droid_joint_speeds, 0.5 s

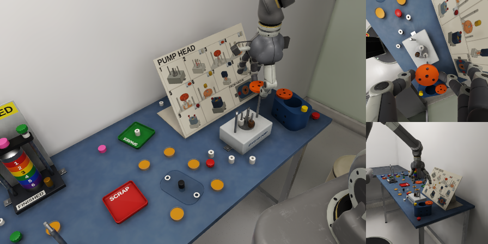R joints 21 23 8 111 -18 52 -11, 554 -124 209, 4 -1 -100, 97 -22 4, 53, tips 0 -39 176, 30 96 175, 0 37 178, -30 96 175. Torso joints 858. Base. Camera -13 329 703, 70 -23 -68, -37 -92 -7

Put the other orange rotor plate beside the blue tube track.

[0.30, 0.39, 0.00, -0.37, -0.03, -0.01, -0.60, 0.75, 0.000, 0.000, 0.000, 0.000, 0.000, 0.000, 0.000, 0.000, 0.000, 0.000, -0.001, 0.002, 0.000, 0.000, 0.000, 0.000]
